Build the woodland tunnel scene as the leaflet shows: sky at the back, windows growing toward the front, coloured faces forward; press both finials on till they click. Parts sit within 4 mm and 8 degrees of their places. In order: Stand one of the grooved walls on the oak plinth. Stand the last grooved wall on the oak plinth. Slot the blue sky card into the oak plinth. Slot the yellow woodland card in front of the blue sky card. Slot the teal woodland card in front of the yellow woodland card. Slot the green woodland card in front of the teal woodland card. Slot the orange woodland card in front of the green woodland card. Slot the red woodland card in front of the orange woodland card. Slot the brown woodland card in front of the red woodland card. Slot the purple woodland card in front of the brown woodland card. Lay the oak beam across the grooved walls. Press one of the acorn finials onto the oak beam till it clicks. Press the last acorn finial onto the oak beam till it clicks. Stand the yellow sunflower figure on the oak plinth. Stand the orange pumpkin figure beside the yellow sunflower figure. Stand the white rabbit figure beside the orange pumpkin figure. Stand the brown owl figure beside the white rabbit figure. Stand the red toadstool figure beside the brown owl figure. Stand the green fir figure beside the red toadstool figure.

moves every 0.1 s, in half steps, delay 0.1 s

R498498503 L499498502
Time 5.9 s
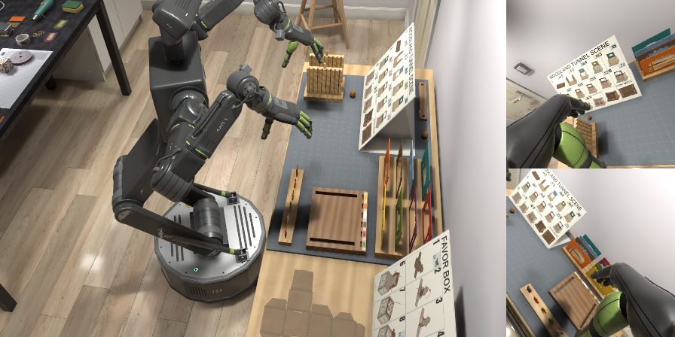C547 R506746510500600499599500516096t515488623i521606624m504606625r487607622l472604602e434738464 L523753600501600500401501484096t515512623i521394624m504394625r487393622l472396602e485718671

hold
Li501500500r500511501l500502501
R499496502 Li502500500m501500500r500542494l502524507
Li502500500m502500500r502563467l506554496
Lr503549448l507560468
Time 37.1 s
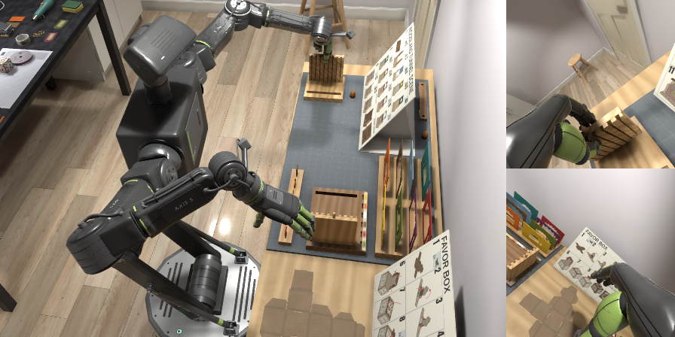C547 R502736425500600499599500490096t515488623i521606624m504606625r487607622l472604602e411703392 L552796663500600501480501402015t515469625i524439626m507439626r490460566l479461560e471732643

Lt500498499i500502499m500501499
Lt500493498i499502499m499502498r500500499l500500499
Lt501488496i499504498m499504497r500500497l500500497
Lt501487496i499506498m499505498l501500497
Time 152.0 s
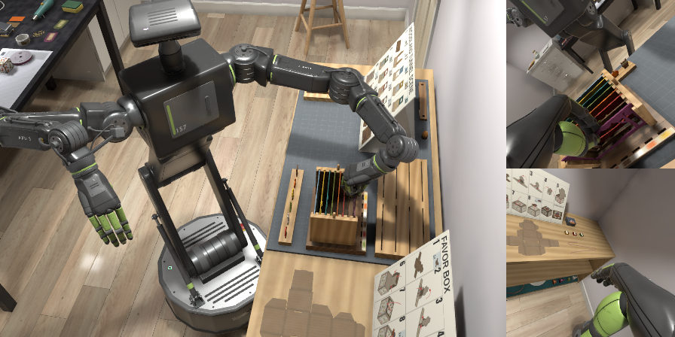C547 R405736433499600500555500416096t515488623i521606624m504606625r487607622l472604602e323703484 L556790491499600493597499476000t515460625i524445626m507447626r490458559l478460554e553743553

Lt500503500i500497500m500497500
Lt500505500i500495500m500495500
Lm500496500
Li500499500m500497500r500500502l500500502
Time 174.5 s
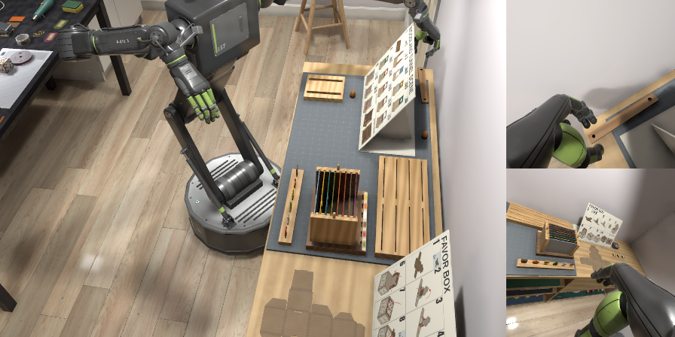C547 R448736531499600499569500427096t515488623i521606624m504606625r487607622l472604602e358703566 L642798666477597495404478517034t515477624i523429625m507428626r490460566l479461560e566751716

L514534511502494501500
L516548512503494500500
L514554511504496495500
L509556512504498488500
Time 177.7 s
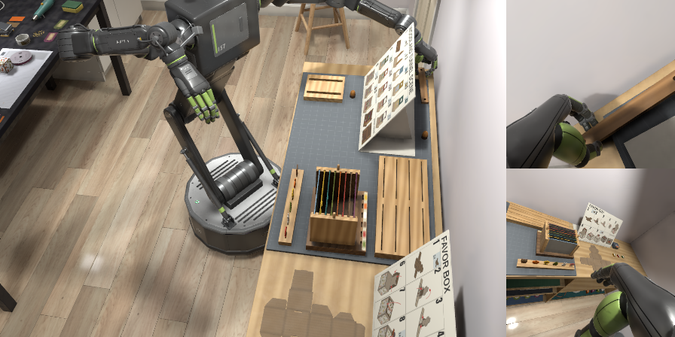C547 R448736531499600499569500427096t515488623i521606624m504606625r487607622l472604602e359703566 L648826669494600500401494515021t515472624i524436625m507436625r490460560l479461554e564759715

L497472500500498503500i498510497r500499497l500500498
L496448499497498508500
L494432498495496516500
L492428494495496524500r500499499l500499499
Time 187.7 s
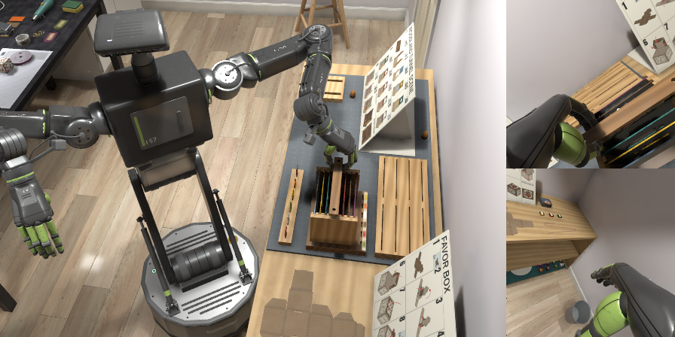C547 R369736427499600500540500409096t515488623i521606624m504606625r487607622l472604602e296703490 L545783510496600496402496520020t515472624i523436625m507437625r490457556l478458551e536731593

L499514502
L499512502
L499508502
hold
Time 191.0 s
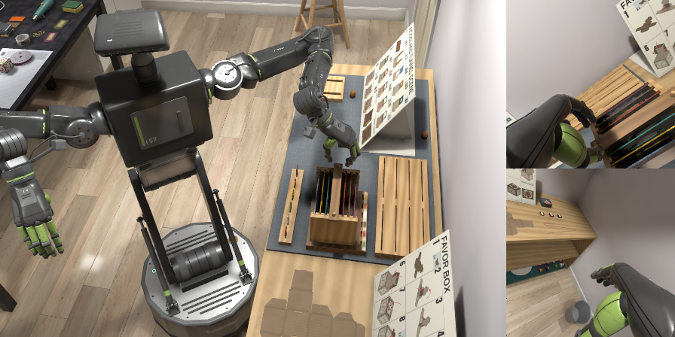C547 R369736427499600500540500409096t515488623i521606624m504606625r487607622l472604602e296703490 L545776510496600497402497520036t515478624i524427625m506427625r490460566l479461560e536731592

B520494506
B534491510
B544488513
B551487515
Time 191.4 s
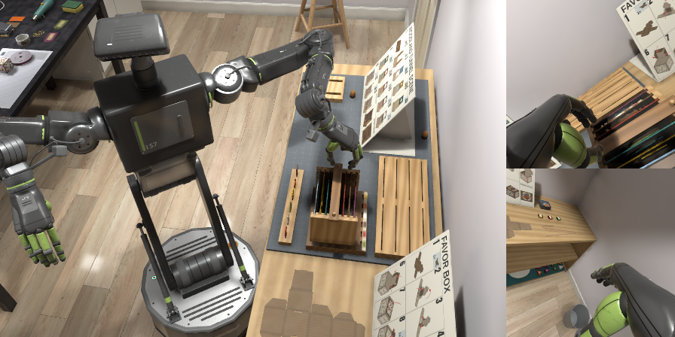C547 R375736410499600500543500410096t515488623i521606624m504606625r487607622l472604602e300702473 L549776499496600497401497516036t515478624i524427625m506427625r490460566l479461560e537732582

B553486516
B551487515
B542489513
B531492510
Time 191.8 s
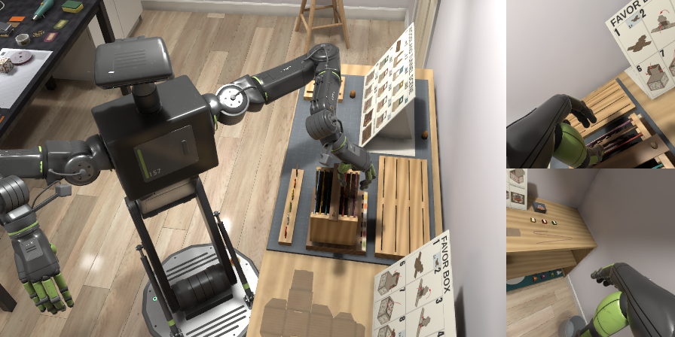C547 R384736388499600500547501412096t515488623i521606624m504606625r487607622l472604602e307703447 L554776484496600497401497513036t515478624i524427625m506427625r490460566l479461560e539731567

B518495506
hold
hold
hold
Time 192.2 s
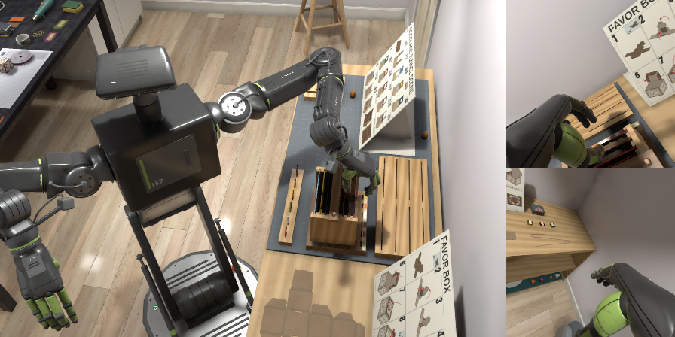C547 R386736385499600500548500412096t515488623i521606624m504606625r487607622l472604602e308704442 L555776482496600497401497511036t515478624i524427625m506427625r490460566l479461560e539731564

hold
hold
hold
hold
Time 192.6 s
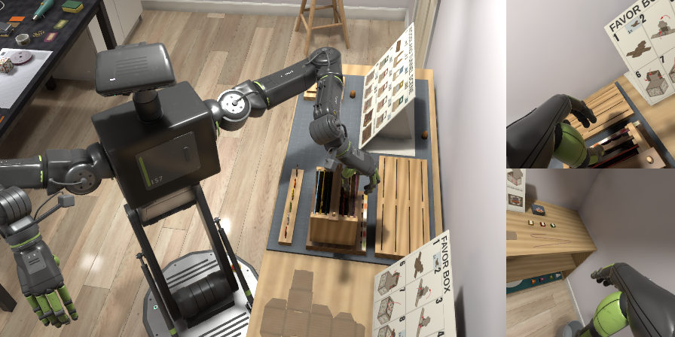C547 R386736385499600500548500412096t515488623i521606624m504606625r487607622l472604602e308703442 L555776482496600497401497512036t515478624i524427625m506427625r490460566l479461560e539731563

hold
hold
hold
L510488513501496498500
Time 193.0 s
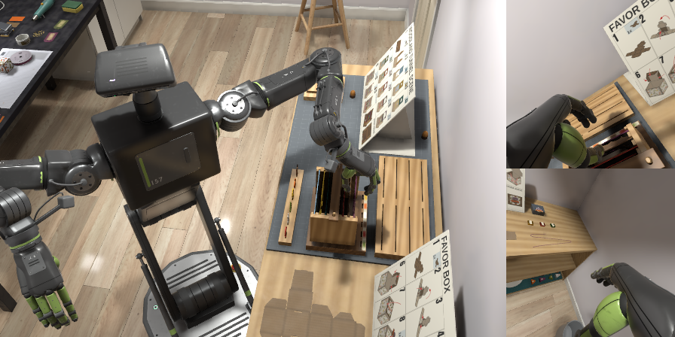C547 R386736385499600500548500412096t515488623i521606624m504606625r487607622l472604602e308703442 L555776482496600497401497511036t515478624i524427625m506427625r490460566l479461560e539731563

L524482528504492495500
L549496554504484491500t500494499i500503499m500502499r500500499l500500499
L569518578508478486500t500497500i500503500m500503500r499500500l500501500
L579530591511474486500t500493499i500503500m500503500r500500499l500500499
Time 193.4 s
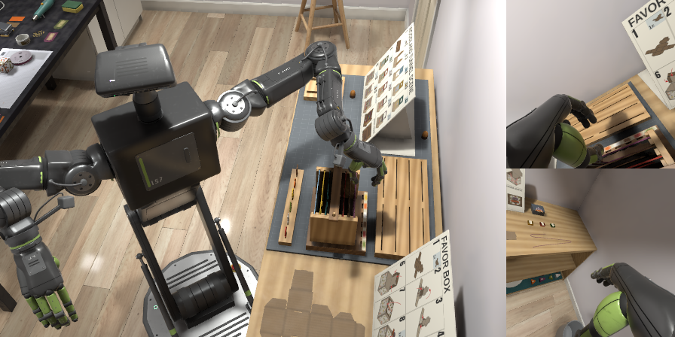C547 R386736385499600500548500412096t515488623i521606624m504606625r487607622l472604602e308703442 L567777495504600502400504498030t515475624i524430625m506430625r490460566l479461559e534726570

L584532595512472484500t500501501r500500501l500500501
L585532593514472485500t500494499i500503499m500502499r500500499l500500499
L584532592514474485500t500503500i500500501m500500501r500500501l500500501
L584532592512474487500i500499500
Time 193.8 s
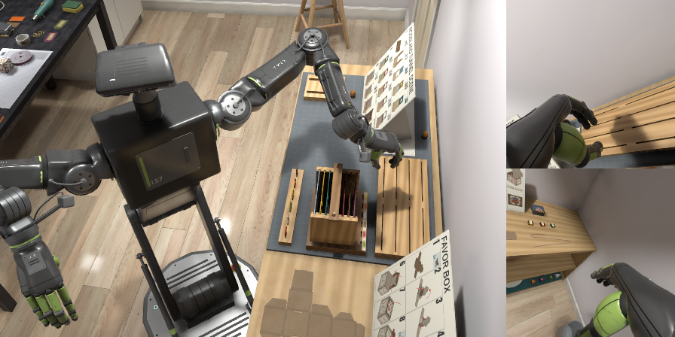C547 R386736385499600500548500412096t515488623i521606624m504606625r487607622l472604602e308703442 L586784516512598513403515479027t515473624i524431625m506431625r490460566l478461559e530720574

L584532592514472488500
L582532591517472488500
L583534589517474488500
L584532588516474489500r500500499
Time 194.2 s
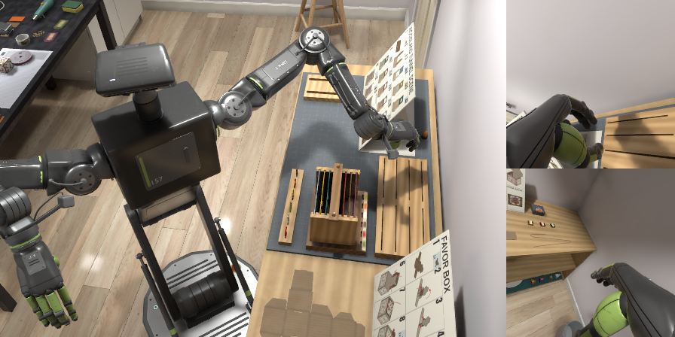C547 R386736385499600500548500412096t515488623i521606624m504606625r487607622l472604602e308703442 L601790533516596524410524465030t515476624i524431625m506431626r490460567l478461560e531721572

L586532589516472489500
L581530585517474490500
L574528578516476492500
L561522563515480494500
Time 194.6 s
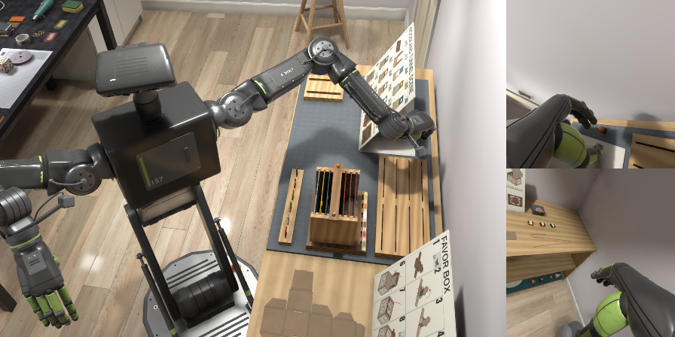C547 R386736385499600500548500412096t515488623i521606624m504606625r487607622l472604602e308703442 L621798555515591540421535450030t515476624i524431625m506431626r490460566l478461560e537728566

L542516544511486496500
L520508520
hold
hold
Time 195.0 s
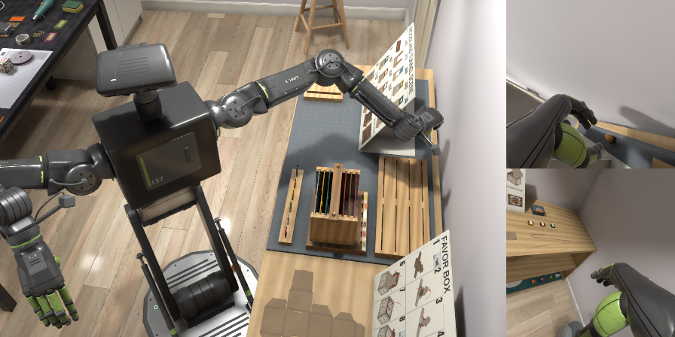C547 R386736385499600500548500412096t515488623i521606624m504606625r487607622l472604602e308703442 L625800559514589543423537448030t515476624i524431625m506431626r490460566l478461560e540733563

hold
hold
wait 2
L500498497
hold
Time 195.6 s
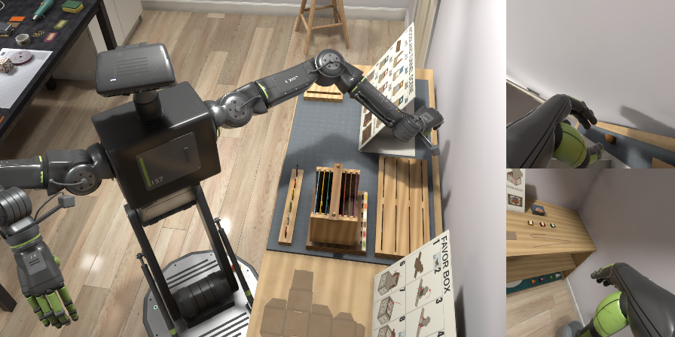C547 R386736385499600500548500412096t515488623i521606624m504606625r487607622l472604602e308703442 L625800559514589543423538448030t515476624i524431625m506431626r490460566l478461560e540733562

hold
hold
L501512518500498503500
L507526538500494507500
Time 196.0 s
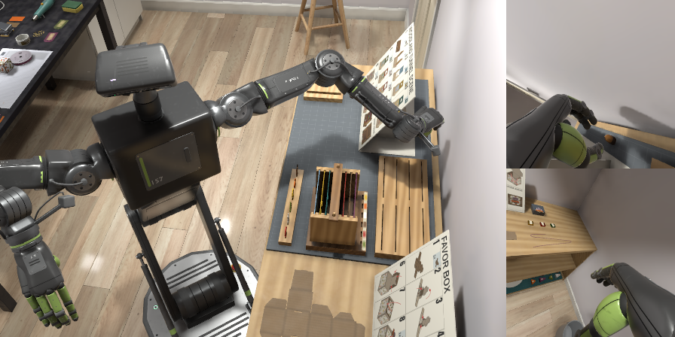C547 R386736385499600500548500412096t515488623i521606624m504606625r487607622l472604602e308703442 L625801560513589544423537448030t515476624i524431625m506431626r490460566l478461560e540733562

L513534550498494509500
L515534554497496508500
L517534555495498506500
L517532555495498506500
